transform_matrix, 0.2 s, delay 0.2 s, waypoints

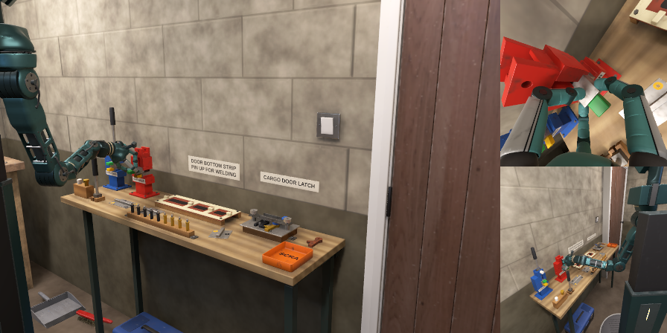R 232 548 144, 42 56 -72, -35 -63 -69, 26, tips 0 -6 143, 24 14 152, -26 15 152. Base. Camera 906 -1239 577, -8 97 -23, 100 8 -1
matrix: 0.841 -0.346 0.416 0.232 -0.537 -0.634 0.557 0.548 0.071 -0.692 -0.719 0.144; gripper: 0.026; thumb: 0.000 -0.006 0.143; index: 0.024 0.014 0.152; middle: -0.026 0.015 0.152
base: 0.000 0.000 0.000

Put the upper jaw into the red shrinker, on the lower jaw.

matrix: 0.842 -0.341 0.417 0.237 -0.535 -0.630 0.563 0.555 0.071 -0.697 -0.713 0.146; gripper: 0.011; index: -0.008 -0.004 0.132; middle: 0.007 -0.004 0.132
